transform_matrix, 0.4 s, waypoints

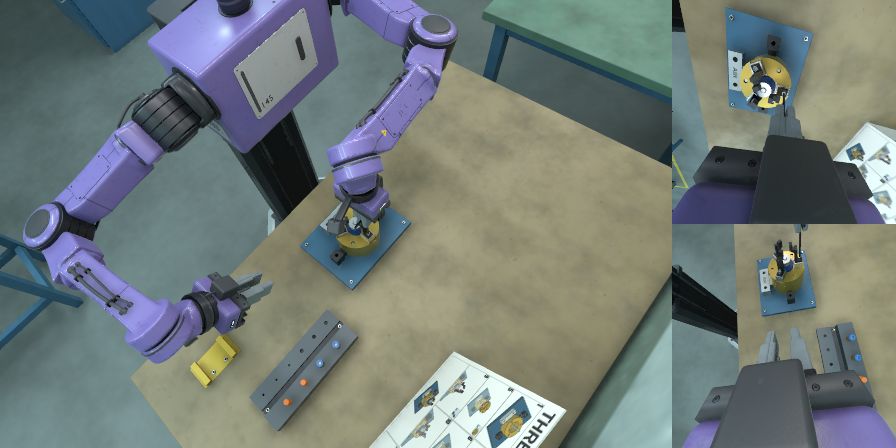R 384 -354 192, 0 71 -71, 100 0 0, 20. L 446 -116 170, 0 -1 -100, 100 4 0, 3. Base. Camera 715 -342 898, -38 22 -90, 74 66 -15
right matrix: -0.002 1.000 0.002 0.384 0.705 0.000 0.709 -0.354 0.709 0.003 -0.705 0.192; gripper: 0.020
left matrix: -0.037 0.999 0.001 0.446 0.999 0.037 -0.008 -0.116 -0.008 0.001 -1.000 0.170; gripper: 0.003
base: 0.000 0.000 0.000

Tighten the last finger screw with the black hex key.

right matrix: -0.001 1.000 0.003 0.384 0.711 -0.001 0.703 -0.353 0.703 0.003 -0.711 0.192
left matrix: -0.066 0.998 0.002 0.446 0.998 0.066 -0.006 -0.116 -0.006 0.002 -1.000 0.176; gripper: 0.000
base: -0.001 0.000 0.001
